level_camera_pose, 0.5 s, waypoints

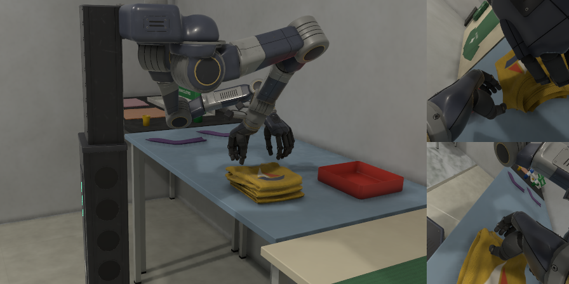R 92 458 1558, 0 100 0, -44 0 90, 33, tips 15 23 125, 21 71 125, 4 71 126, -12 72 122, -27 74 109. L 224 459 1630, 6 100 4, -51 0 86, 34, tips 15 -22 124, 21 -71 125, 4 -71 125, -13 -71 122, -27 -74 109. Base. Camera 564, 1 25 97, 100 -2 0
R523615639500600500456500590033t500500500i500500500m500500500r500500500l500500500 L556615657506600504449500586034t500500500i500500500m500500500r500500500l500500500 B500500500

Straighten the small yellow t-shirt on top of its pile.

R523612639500600500456500590034 L556612658507600504449500586034m500499500r500500499
